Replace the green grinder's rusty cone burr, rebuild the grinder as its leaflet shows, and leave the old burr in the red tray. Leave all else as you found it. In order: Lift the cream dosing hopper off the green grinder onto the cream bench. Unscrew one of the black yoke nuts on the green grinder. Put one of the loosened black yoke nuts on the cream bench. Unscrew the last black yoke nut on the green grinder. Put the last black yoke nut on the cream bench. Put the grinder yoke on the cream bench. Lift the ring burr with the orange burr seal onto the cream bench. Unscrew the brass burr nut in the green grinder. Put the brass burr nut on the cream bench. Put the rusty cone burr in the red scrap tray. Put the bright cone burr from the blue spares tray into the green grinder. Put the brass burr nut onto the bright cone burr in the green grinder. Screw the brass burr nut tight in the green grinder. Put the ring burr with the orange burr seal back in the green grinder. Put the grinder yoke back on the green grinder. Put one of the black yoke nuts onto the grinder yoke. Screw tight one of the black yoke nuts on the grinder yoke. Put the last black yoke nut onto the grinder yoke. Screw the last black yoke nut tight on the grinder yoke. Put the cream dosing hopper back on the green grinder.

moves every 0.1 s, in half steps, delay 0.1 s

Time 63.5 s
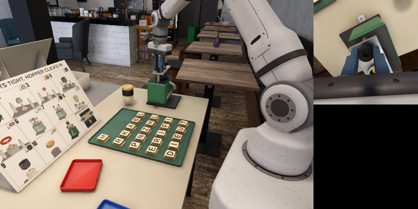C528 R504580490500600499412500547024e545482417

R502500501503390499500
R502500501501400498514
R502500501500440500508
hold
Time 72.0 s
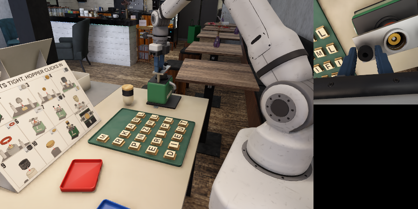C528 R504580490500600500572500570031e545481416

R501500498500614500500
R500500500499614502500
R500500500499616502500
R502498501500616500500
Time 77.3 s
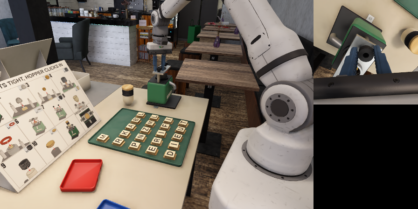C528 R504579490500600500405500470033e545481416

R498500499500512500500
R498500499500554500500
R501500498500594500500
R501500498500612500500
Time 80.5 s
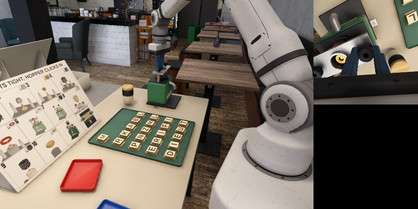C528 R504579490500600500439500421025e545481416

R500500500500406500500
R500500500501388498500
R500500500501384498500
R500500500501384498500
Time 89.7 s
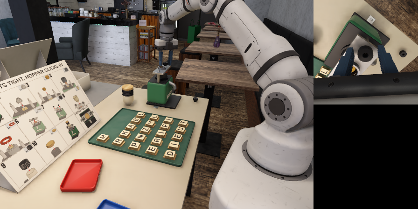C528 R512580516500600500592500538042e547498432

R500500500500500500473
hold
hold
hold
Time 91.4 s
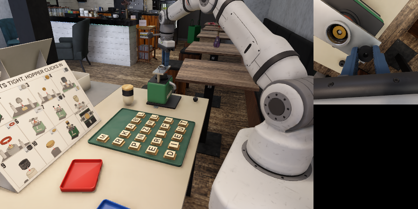C528 R512580516500600499445501583024e547499433

R503498499503388499500
R503498499503390499500
R503498499500390500500
R503498499500392500514
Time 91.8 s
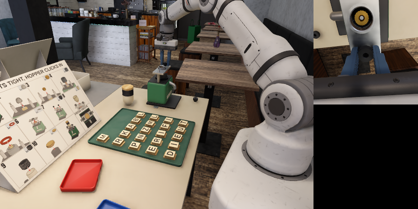C528 R512580516500600500401500514024e547499433

R503498499500428500508
R503498499500472500500
hold
R498500499500502500500
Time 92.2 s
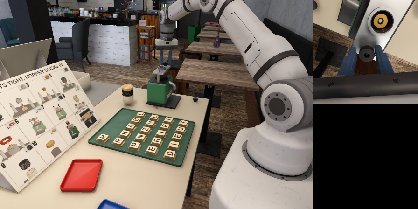C528 R513580516500600500402500482032e547499433

R498500499500540500500
R500500500500586500500
R500500500500610500500
R500500500500614500500
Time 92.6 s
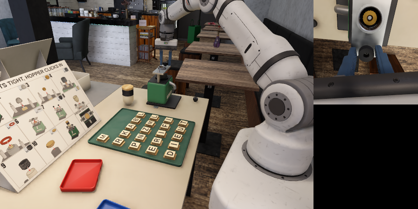C528 R513580516500600500406500534032e547499433

R500500500500614500500
R500498500500616500500
R500498500500616500500
R500500500502616501500
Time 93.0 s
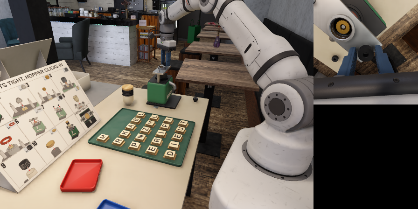C528 R513580516500600500466500594032e547499433

R500500500502616501500
R501498498499614502500
R501500498499614502500
R500500500499616502500
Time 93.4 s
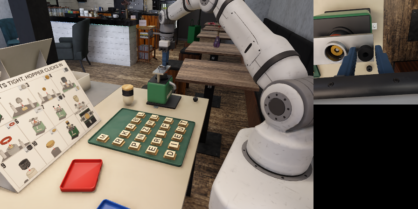C528 R513580516500600500550500587032e547498432

R500500500500616500500
R500500500500616500500
R500500500499614502500
R500500500499614502500
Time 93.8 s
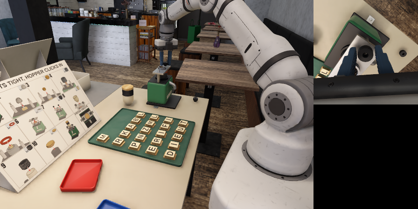C528 R512580516500600500599500517032e547498432

R500500500499616502500
R500498500500616500500
R501498498500616500500
R501500498499614502500
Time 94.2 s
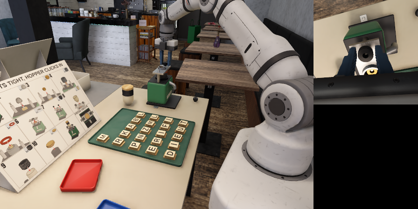C528 R513580516500600500576500435032e547498432

R500500500499614502500
R500500500500616500500
R500500500500616500500
R500498500500616500500
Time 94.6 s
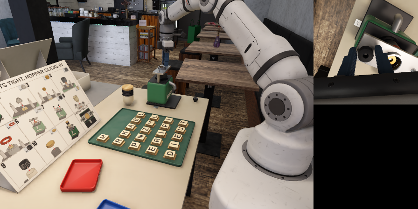C528 R512580516500600500499500400032e547499433

R502498501500616500500
R500500500502612501482
R500500500502576501500
R500498500500530500500
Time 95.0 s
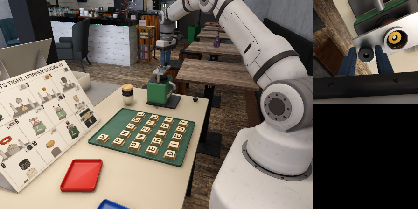C528 R513580516500600500431500428028e547498432

hold
R500500500500496500500
R500500500500460500500
R500500500500414500500
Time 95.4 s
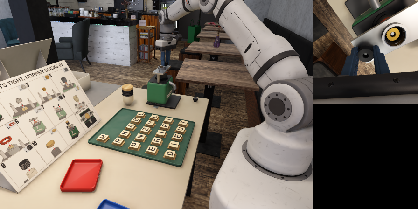C528 R513580516500600500438500422024e547498433

R500500500500390500500
R500500500500386500500
R500500500500384500500
R500500500501384498500
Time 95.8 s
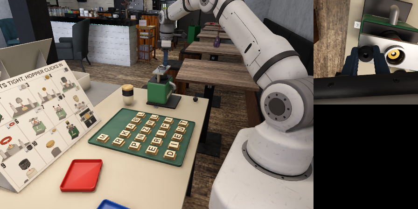C528 R513580516500600500518500402024e547498433

R500500500501384498500
R500500500501384498500
R501498498500384500500
R501498498500384500500
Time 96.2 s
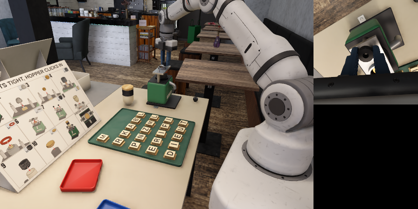C528 R512580516500600500587500451024e547498432

R501498498501386498500
R501498498501386498500
R501498498501384498500
R501498498501384498500
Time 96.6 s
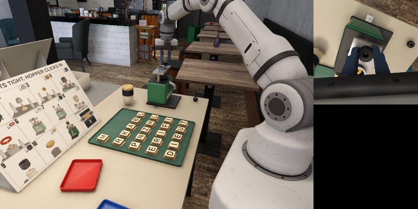C528 R512580516499600500594500535024e547498432

R503498499501384498500
R503498499501384498500
R503498499501386498500
R503498499501386498500
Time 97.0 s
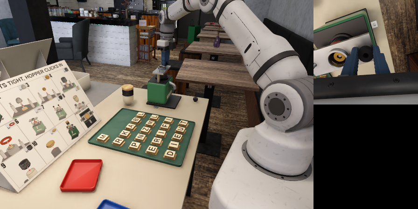C528 R512580516499600499533501594024e547499433

R503498499501384498500
R503498499503384499500
R503498499503384499500
R503498499503384499500
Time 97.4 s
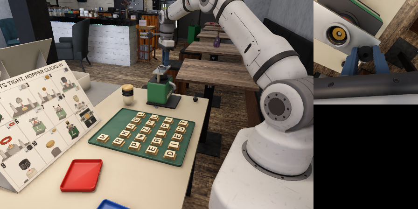C528 R512580516500600499449501586024e547499433

R502498501503386499500
R502498501503386499500
R502498501501384498500
R502498501500386500500
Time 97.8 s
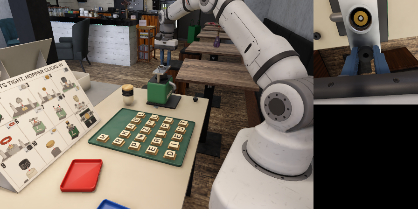C528 R512580516500600500401500516024e547498433

R502498501500424500500
R502498501500470500500
hold
hold
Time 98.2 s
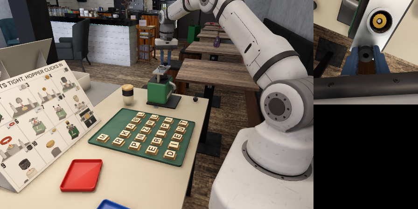C528 R512580516500600500402500481024e547498433

R502498501500500500514
R502498501500500500508
hold
hold
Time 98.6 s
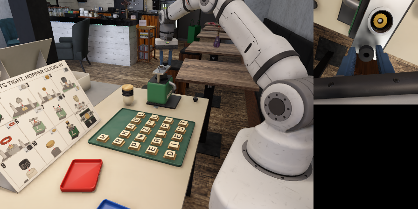C528 R513580516500600500402500481037e547498433

hold
hold
R500500500500504500500
R500500500500540500500
R500500500500586500500
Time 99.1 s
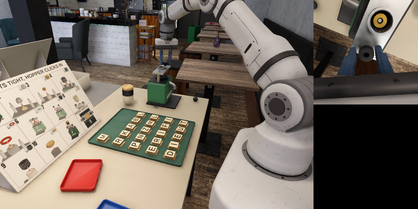C528 R513580516500600500401500486032e547499433

R500500500500610500500
R500500500500614500500
R500500500500614500500
R501500498500616500500
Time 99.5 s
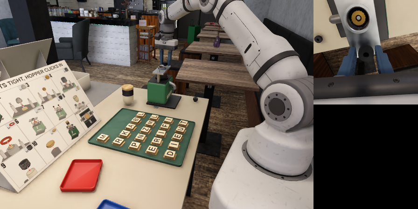C528 R513580516500600500422500562032e547499433

R501498498502616501500
R500498500502616501500
R500500500499614502500
R500502500499614502500
